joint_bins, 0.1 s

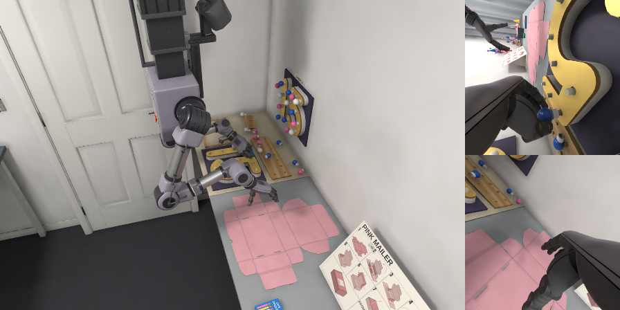R joints -33 8 138 0 -68 0, 295 -303 964, 1 -11 -99, 100 8 0, 96, tips 15 -12 123, 26 105 124, 5 106 125, -16 106 122, -40 102 103. L joints -17 -7 114 41 -63 -123, 407 127 883, 74 -3 -67, 7 100 2, 23, tips 15 -26 124, 22 -64 125, 5 -64 125, -12 -43 56, -28 -40 50. Torso joints 583. Base. Camera -141 -1256 2082, 23 74 -63, 95 -32 -2

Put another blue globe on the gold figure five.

128 128 128 128 128 128 255 128 128 128 128 128 128 128 128 128 128 128 128 128 128 128 128 128 127 129 129 127 21 128 128 128 128 128 128 128 128 128 128 128 128 128 128 128 128 128 128 128
